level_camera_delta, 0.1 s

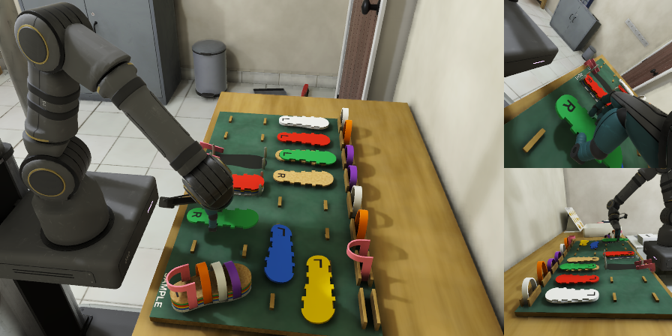R -68 587 593, -1 100 0, 10 0 99, 21, tips 14 16 90, 14 62 92, 5 37 56. Base. Camera 650, 1 61 79, 100 -1 0

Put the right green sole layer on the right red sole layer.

R505496571501500502485t500503499i500496499m500500500 B500500500
